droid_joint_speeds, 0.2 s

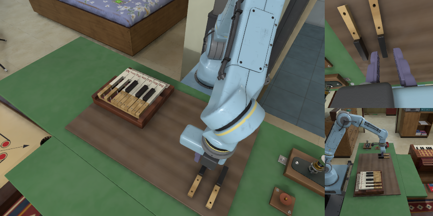R joints -27 29 -9 95 -13 66 -4, 545 187 65, 0 0 -100, 5 -100 0, 24. Torso joints 399. Camera 787 209 520, -54 -36 -76, -57 82 1

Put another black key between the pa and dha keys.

[-0.02, 0.03, 0.01, -0.04, 0.00, 0.00, 0.02, 0.66, 0.000]
